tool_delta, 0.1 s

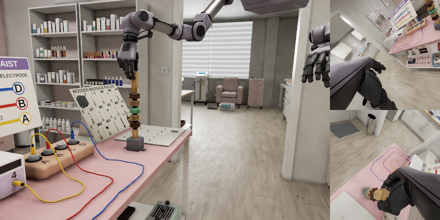R -135 38 1050, 9 93 36, -22 37 -90, 28, tips 15 25 124, 22 67 125, 5 69 126, -12 41 58, -27 38 53. L 493 43 769, -6 97 -24, 86 17 47, 96, tips 15 12 123, 26 -105 124, 5 -106 125, -16 -106 122, -40 -102 103. Base. Camera 1141, 0 18 98, 100 -1 0

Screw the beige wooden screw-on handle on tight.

R498500500500520553485t502519495i499492498m500488496r500501499l500500499 L500500500 B500500500
